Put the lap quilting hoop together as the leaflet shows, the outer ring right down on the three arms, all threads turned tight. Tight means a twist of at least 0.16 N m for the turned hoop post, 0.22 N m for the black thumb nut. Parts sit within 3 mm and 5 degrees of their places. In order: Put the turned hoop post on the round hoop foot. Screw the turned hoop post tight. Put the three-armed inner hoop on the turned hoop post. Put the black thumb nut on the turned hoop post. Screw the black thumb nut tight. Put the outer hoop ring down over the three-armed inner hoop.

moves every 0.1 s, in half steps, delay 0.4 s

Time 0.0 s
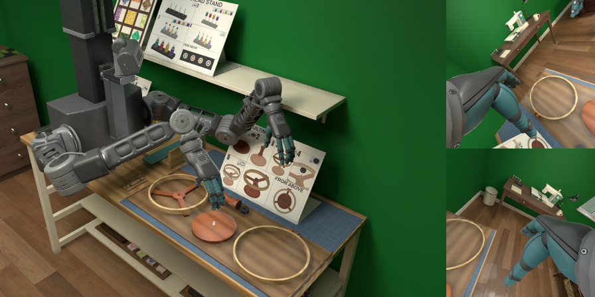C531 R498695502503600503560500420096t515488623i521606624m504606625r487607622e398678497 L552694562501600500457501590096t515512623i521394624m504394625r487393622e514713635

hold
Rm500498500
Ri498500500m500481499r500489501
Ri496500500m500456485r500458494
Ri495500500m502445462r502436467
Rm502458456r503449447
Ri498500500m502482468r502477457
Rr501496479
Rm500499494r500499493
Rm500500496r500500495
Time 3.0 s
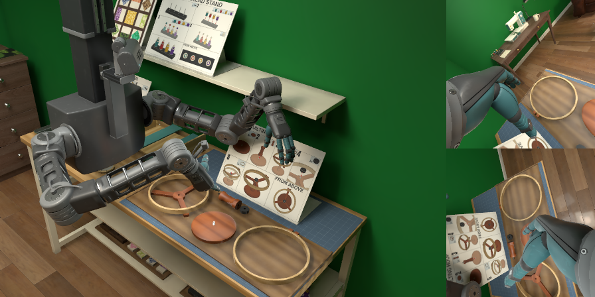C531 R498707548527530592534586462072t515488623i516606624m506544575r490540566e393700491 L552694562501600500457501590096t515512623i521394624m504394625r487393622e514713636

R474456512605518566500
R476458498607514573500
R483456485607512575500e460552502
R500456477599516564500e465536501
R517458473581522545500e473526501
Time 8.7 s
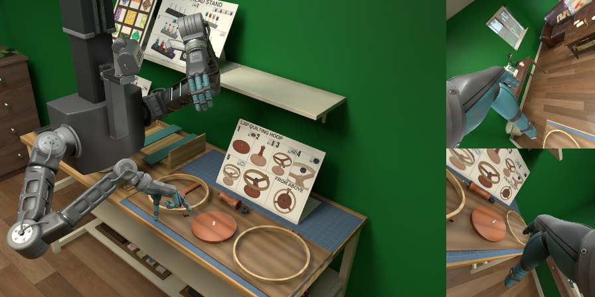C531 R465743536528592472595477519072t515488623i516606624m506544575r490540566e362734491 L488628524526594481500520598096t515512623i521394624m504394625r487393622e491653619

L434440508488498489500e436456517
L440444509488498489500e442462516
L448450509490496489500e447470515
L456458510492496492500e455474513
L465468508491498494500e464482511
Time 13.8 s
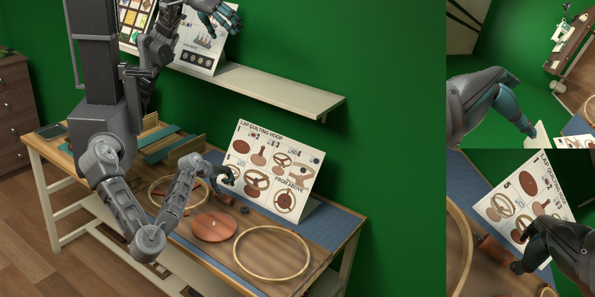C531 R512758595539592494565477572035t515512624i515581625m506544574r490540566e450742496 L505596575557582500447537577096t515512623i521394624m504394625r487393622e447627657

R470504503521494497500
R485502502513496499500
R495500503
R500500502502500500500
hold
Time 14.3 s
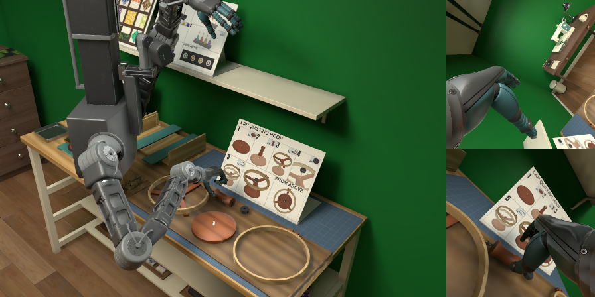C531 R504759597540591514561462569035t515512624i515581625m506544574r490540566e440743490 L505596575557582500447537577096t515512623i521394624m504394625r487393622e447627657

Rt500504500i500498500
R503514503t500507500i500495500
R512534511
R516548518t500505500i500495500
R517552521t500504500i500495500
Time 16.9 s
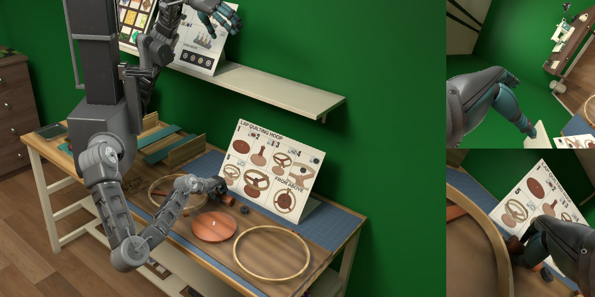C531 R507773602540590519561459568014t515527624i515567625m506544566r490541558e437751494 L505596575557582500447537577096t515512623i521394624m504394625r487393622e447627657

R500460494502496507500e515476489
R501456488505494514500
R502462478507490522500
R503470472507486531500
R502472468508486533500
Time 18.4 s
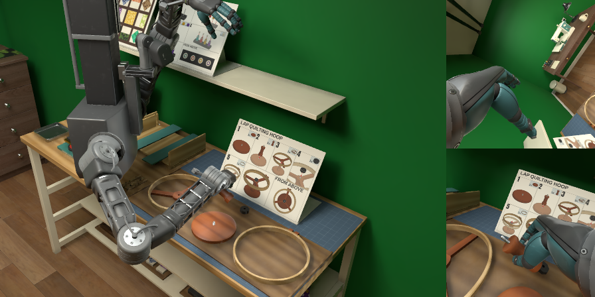C531 R506753588482591536559480578015t515526624i515567625m506545562r490543556e444729484 L505596575557582500447537577096t515512623i521394624m504394625r487393622e447627657

R500496467508484533500
R501504465510484534500
R501508465510486534500e515506514
R499510463510486534500
R499510463508484533500
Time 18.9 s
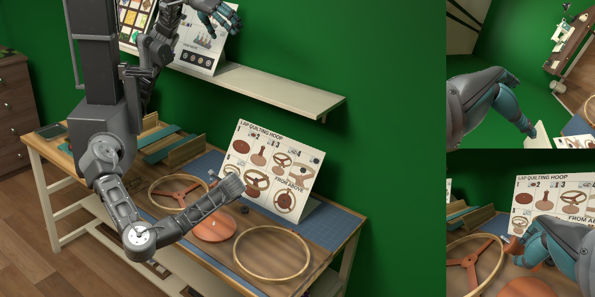C531 R505748580451578539553491584015t515526624i515567625m506545562r490543556e447730486 L505596575557582500447537577096t515512623i521394624m504394625r487393622e447627657

R499512465508484533500
R499510465510486534500
R499510463510486534500
R499512465508484533500t503524493r500501500
R499512465509484531500
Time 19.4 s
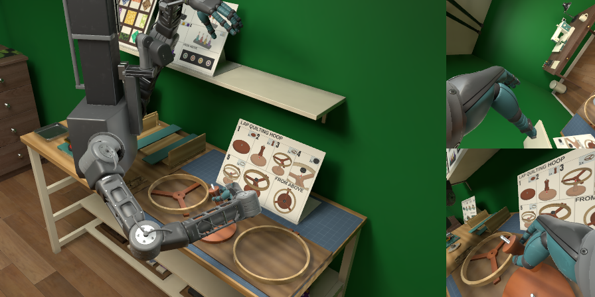C531 R504749570425555537542497590015t515526624i515567625m506545562r490543556e451732490 L505596575557582500447537577096t515512623i521394624m504394625r487393622e447627657

R498510468509486529500
R498508475506490524500
R498504483504492516500
hold
R500500498500498502500
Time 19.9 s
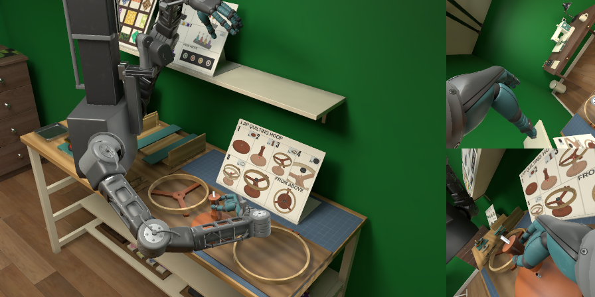C531 R503751560409527530531499595015t515526624i515567625m506545562r490543556e455736496 L505596575557582500447537577096t515512623i521394624m504394625r487393622e447627657

hold
R500500500
R500502500
R500506500498500500500
R500510500
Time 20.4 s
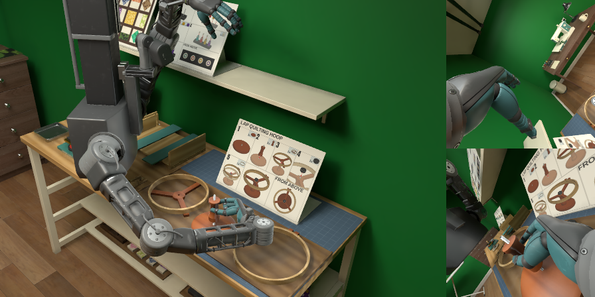C531 R502752557405517526526500596015t515526624i515567625m506545562r490543556e457737499 L505596575557582500447537577096t515512623i521394624m504394625r487393622e447627657

R500510500496500501500
R500512500
R500510500
R500510500t504524492
R500510500
R500512500
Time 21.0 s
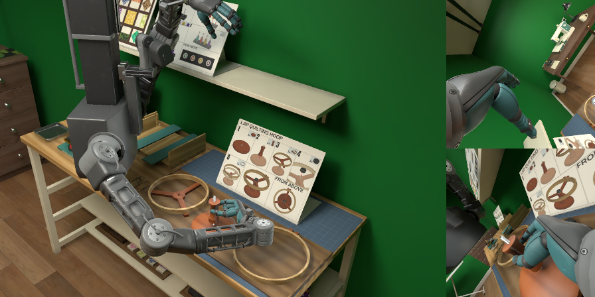C531 R502753557405518526526502596015t515526624i515567625m506545562r490543556e457737500 L505596575557582500447537577096t515512623i521394624m504394625r487393622e447627657

R500512500
R500508500e500496498
R500504500
hold
hold
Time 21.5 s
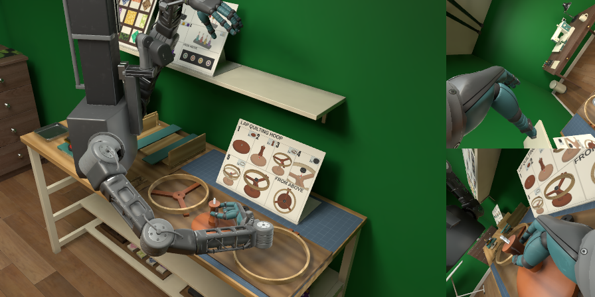C531 R502756557405518525526502596014t516527624i515567625m506545562r490543556e457738500 L505596575557582500447537577096t515512623i521394624m504394625r487393622e447627657

R500500500t502516496i502484496
Rt500504499i500496499
R500496500t500498500i500501500
R502492500499500498500t500496500i500503500
R502488500t500493500i500506500m500500501r500499501
R502486499499502496500t500486500i500514500m500499505r500498505
R502484499499500496500t500489500i500511500m500499506r500499505
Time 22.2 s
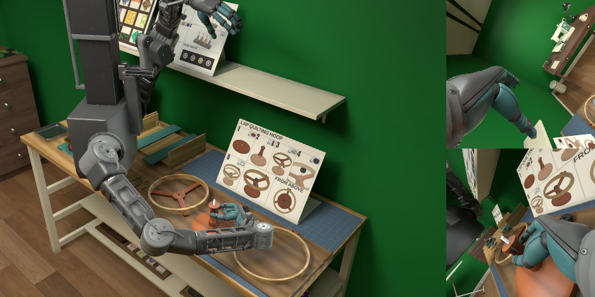C531 R502757557405518525526502596015t516526624i516567626m506545562r490543556e458738500 L505596575557582500447537577096t515512623i521394624m504394625r487393622e447627657

R502482499499500496500t500494500m500500506r500499505
R502482500499500496500m500500506r500499505
R502482499498500493500m500500505
R502484499498500491500m500499504r500499503
R502484499499500489500
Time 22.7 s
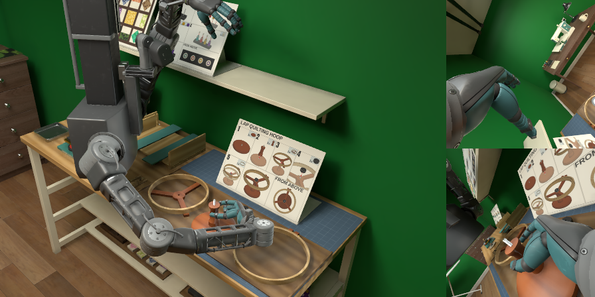C531 R503754557406521526527502596034t515513625i516580626m506544567r490542560e458736499 L505596575557582500447537577096t515512623i521394624m504394625r487393622e447627657

R500488500496500483500m500500501
R498490501492500475500
R496492501491500469500
R496492501490500465500
R496492501491500463500
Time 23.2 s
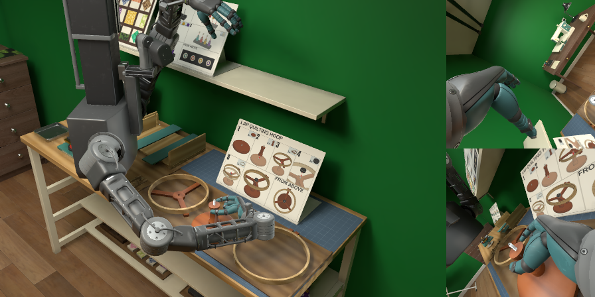C531 R503750557407527525527502596036t515512624i516581626m506543574r490540565e458734497 L505596575557582500447537577096t515512623i521394624m504394625r487393622e447627657

R496492501491500463500e482476473
R494494500491500463500
R494494500491500463500
R493496502491500463500
R493494502491500463500
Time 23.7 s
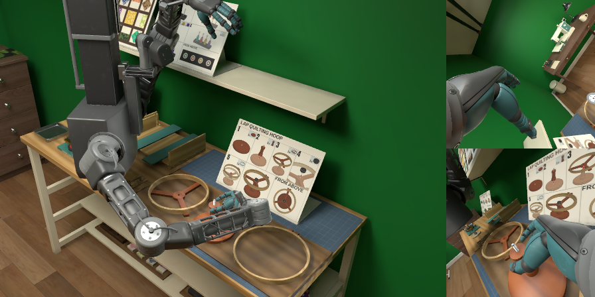C531 R503749557419554522527502596036t515512624i516581626m506544574r490540566e454730492 L505596575557582500447537577096t515512623i521394624m504394625r487393622e447627657

R494496500490500465500 L500500500
R494498500490500465500
R493498502491498463500
R493498502491498463500
R493498502491500463500
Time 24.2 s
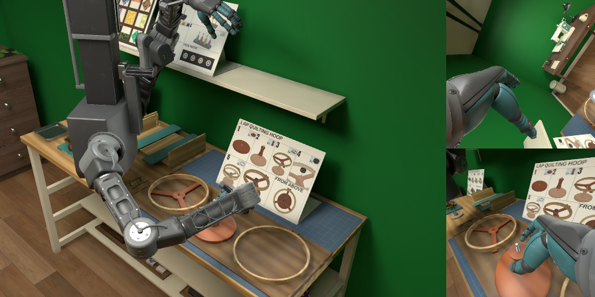C531 R502749557442580515527501596036t515512624i516581626m506544574r490540566e448726485 L505596575557582500447537577096t515512623i521394624m504394625r487393622e448627657

R491500502491500463500
R491500502491500463500
R494502500492500467500i499500500
R496500501494500474500
R496500501497500481500
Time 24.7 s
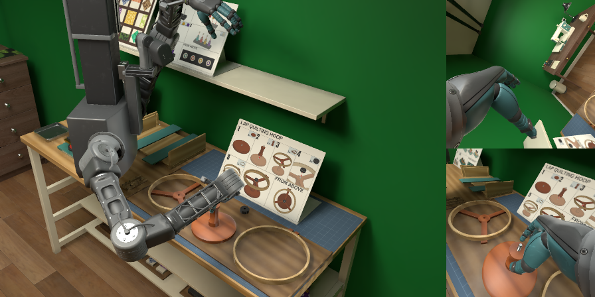C531 R502749557472596507527501596036t515512624i516581626m506544574r490540566e441722479 L505596575557582500447537577096t515512623i521394624m504394625r487393622e448627657

R498500501497500489500
hold
hold
hold
Rt500505500i500495500
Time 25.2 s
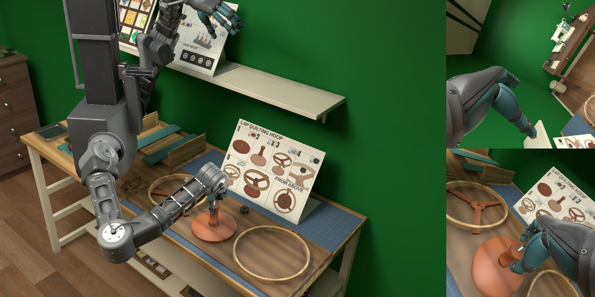C531 R501749557499600501527500596036t515512624i515582626m506544574r490540566e433719475 L505596575557582500447537577096t515512623i521394624m504394625r487393622e448627657

hold
Ri501495500
Rt500504500i501494500
Rt500504500i500494500
Rt500504500i500495500
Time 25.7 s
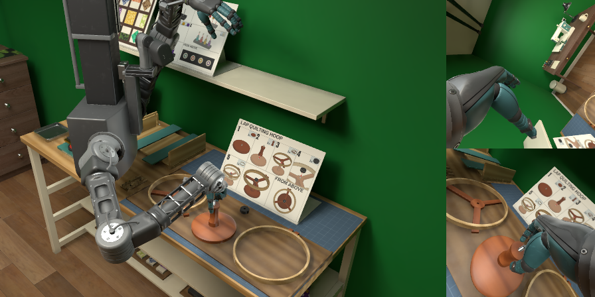C531 R501749558500600500527500596032t515514625i515579626m506544574r490540566e433719475 L505596575557582500447537577096t515512623i521394624m504394625r487393622e448627657

Rt500504500i500499500
Rt500503499i500495499
Rt500511498i501487497m500500498r500500498
Rt501518496i502480495m500500497r500500497
R500500498500502500500t501519495i502479494m500500497
R500500498500516500500t502520495i503479494m500500497r500500497
R500500498500534500500m500500497r500500497
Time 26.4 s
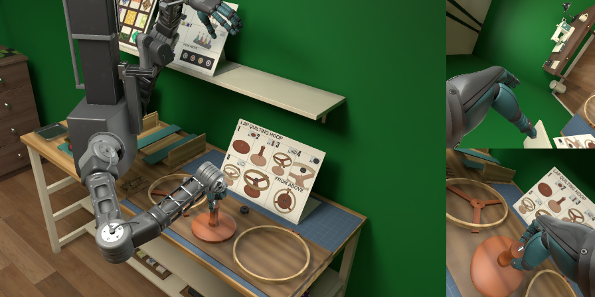C531 R501749558500600500527500596023t515520624i515572625m506544574r490540565e433719475 L505596575557582500447537577096t515512623i521394624m504394625r487393622e448627657

R500500498500560500500t501520496m500500497
R499502498500582500500m500500497r500501497
R498502500500592500500
R498502500500594500500m500500497r500501497
R500502500500598500500e527530515
R500502500500604498500t503519496m500500497r500501498
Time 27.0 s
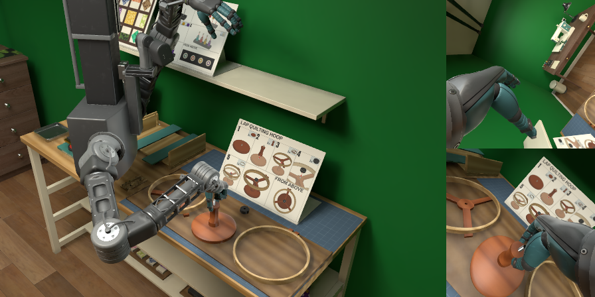C531 R501749558500600500549500587022t515521624i516571625m506544569r490540560e429717473 L505596575557582500447537577096t515512623i521394624m504394625r487393622e448627657

R500502500500610498500e579546547
R500500502500610500500
R500500502500598500500t503520495m500501499r500501499e593524563
R500500502498572500500e573496545
R500500502498550501500e558452523
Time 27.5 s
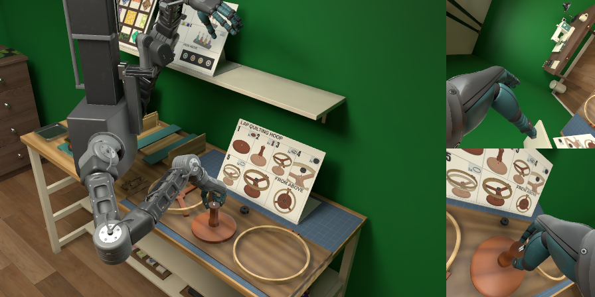C531 R501749557500600500598500519022t514521624i516571625m506544565r490542557e433721475 L505596575557582500447537577096t515512623i521394624m504394625r487393622e448627657

R499500504500542502500e551414511
R500500502500542502500e547398512
R500500502500546502500t505519496i502479495e545396520
R500500502500556502500e547392533 Le500500500
R500500500500568500500e546398547
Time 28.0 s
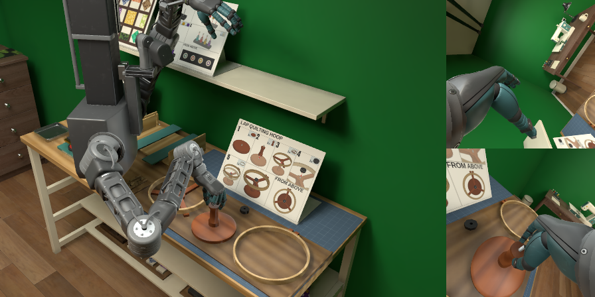C531 R501749558500600500584500446022t514521624i516572625m506545563r490543555e452722487 L505596575557582500447537577096t515512623i521394624m504394625r487393622e447627656

R502500500500578500500e541408550
R501500502500590502500e539416559
R501500502500592502500e531428557
R501500502500568502500e517448539
R499502504501540502500e504424540
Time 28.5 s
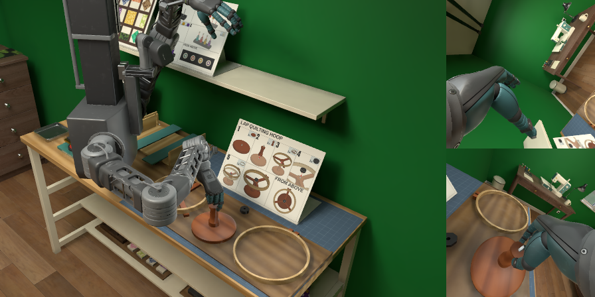C531 R501749557501600500550500413022t515521624i515571625m506545563r490543555e464696493 L505596575557582500447537577096t515512623i521394624m504394625r487393622e447627657

R499502504501526502500e491380560
R500500502500526502500e482360580
R502500500502526500500e477384583
R502500499502526500500e479414575
R502500499502526500500e483440566
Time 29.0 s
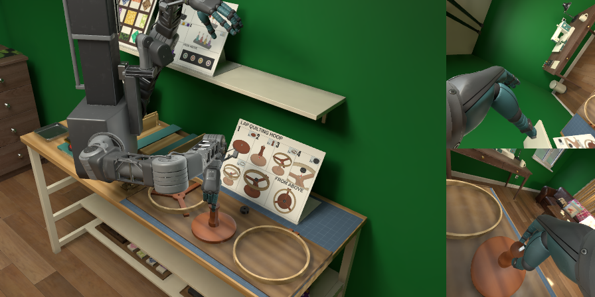C531 R501750558500600500489500401022t515521624i515572626m506545563r490543555e470677505 L505596575557582500447537577096t515512623i521394624m504394625r487393622e447627657

R502500500500526500500e487456559
R502498500500522500500e491470545
hold
hold
hold
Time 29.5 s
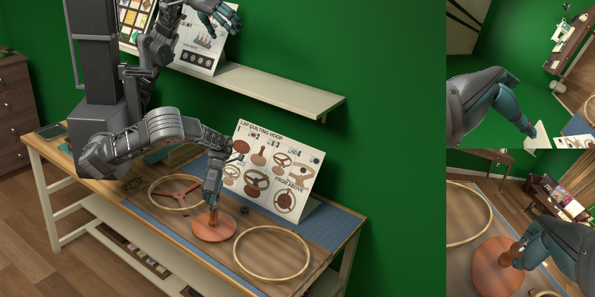C531 R501750558500600500466500406022t515521624i515571626m506545563r490543555e465650524 L505596575557582500447537577096t515512623i521394624m504394625r487393622e447627657

R502500500500498500500t503512497i501488497
R501502502500496500500t500502500i500498500
R501500502502494500500t500498500i500502500
R501500502501490502500t500496500i501504500
R501500502500478502500t501492500i501508500m500500502r500499502
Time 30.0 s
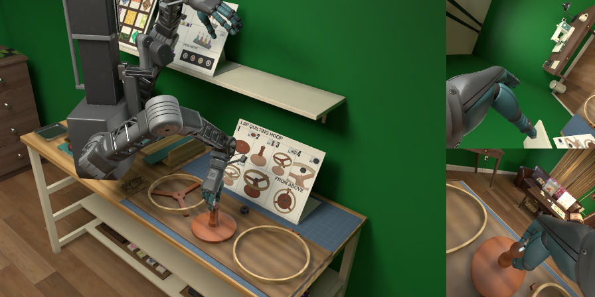C531 R501750558500600500457500410022t515521624i515571626m506545563r490543555e464646530 L505596575557582500447537577096t515512623i521394624m504394625r487393622e447627657

R501502502500460500500t500494500i500508500m500499506r500499505
R500500500500432500500t500497500i500504500r500497506
R498500500500408502500m500500506r500498507e483506444
R498500500500398502500t500501500m500500506r500499505e491542397
R500500500500396500500i500499500r500500504e488572367
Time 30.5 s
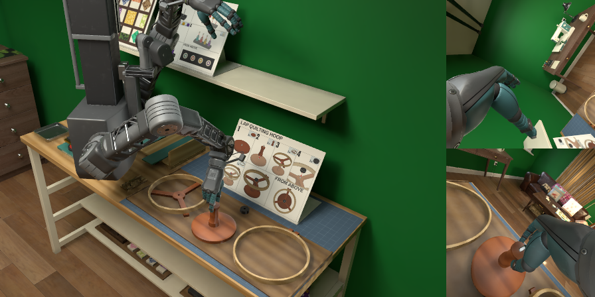C531 R501750558500600500470500405032t515515624i515578626m506545564r490543556e463646530 L505596575557582500447537577096t515512623i521394624m504394625r487393622e447627657

R500500500500396498500e476592358
R500502500500396498500m500500501e457592367
R500500498500396500500e436588378
R500500500500396500500e419592387
R500500498500396500500
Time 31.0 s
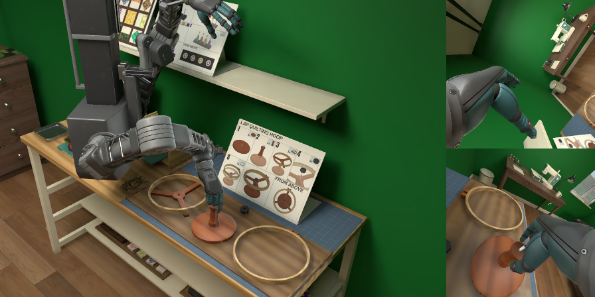C531 R501750558499600500552500415033t515514624i515580626m506544573r490540565e460652511 L505596575557582500447537577096t515512623i521394624m504394625r487393622e447627657

R500502498500396500500
R500500498502404500500
R500500498501414502500
R502500500502420500500e457522481
R502500500502424500500
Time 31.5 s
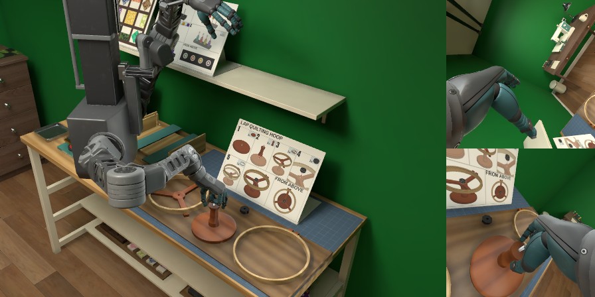C531 R501749558500600499600500492033t515514624i515580626m506544574r490540566e443675481 L505596575557582500447537577096t515512623i521394624m504394625r487393622e447627657

R502500500502426500500e489522493
R502502500501426502500e503534495
R500502500500424500500e515536500
R500500500500424500500e526532504
R500500500500416500500e544530513
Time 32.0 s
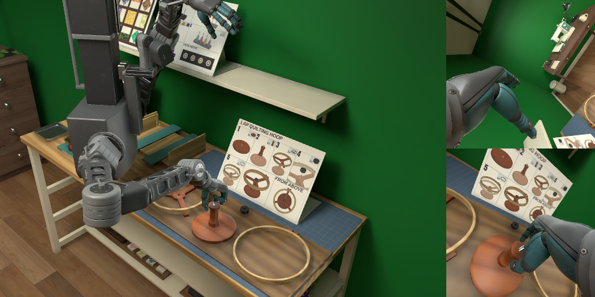C531 R501749558500600499578500563033t515514624i515580626m506544574r490540566e428684472 L505596575557582500447537577096t515512623i521394624m504394625r487393622e447627657

R500500500500404502500
R502500500500396500500
R502500500500394500500
R500500502500394502500e584496550
R500500502500394502500
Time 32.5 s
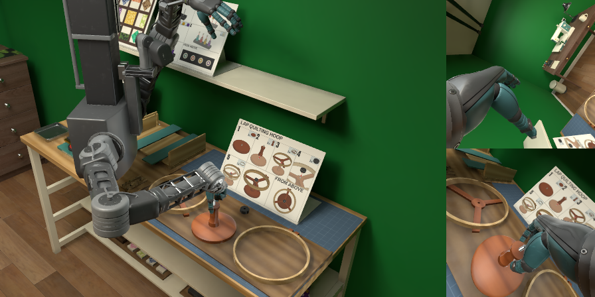C531 R501749557500600500518500598033t515514624i515580626m506544574r490540566e433692472 L505596575557582500447537577096t515512623i521394624m504394625r487393622e447627657

R500500500498394500500e579494561
R500500500498394500500e571482563
R500500498498394500500
R502500499496394499500e553486559
R502500499496394499500e543468556
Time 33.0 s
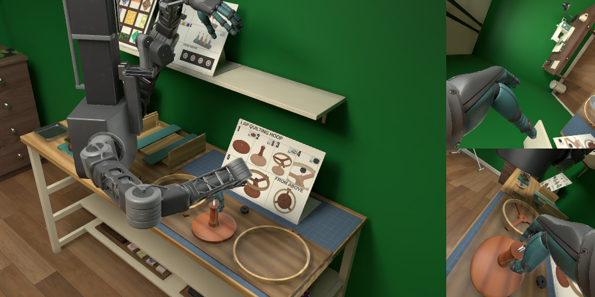C531 R501749558500600501437499578033t515514624i515580626m506544574r490540566e453694483 L505596575557582500447537577096t515512623i521394624m504394625r487393622e447627657

R502500500496394499500e535440558
R500500498496394499500e523438549
R500498498498396500500e512444540
R499500498498426500500
R500500500498466500500
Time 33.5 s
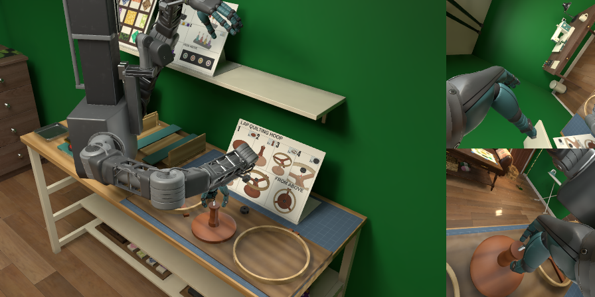C531 R501749558500600501401500483033t515514624i515580626m506544574r490540566e468689498 L505596575557582500447537577096t515512623i521394624m504394625r487393622e447627657

R500500500
hold
Rt500502500i500497500
Rt500505500i500495500
Ri500495500
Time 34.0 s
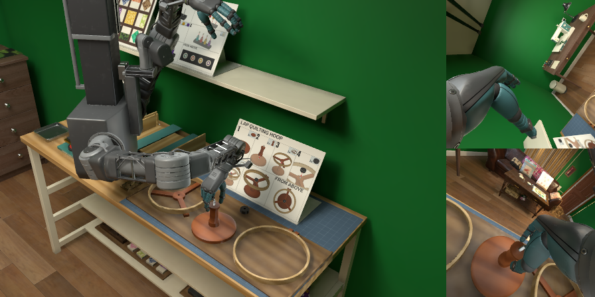C531 R501750558500600500430500428033t515514624i515580626m506544574r490540566e471679507 L505596575557582500447537577096t515512623i521394624m504394625r487393622e447627657

Rt500504500i500494500
Rt500504500i500494500
Rt500504500i500499500
Rt500504500
Rt500504499i500492498
Rt501511498i502483497m500500497r500500498
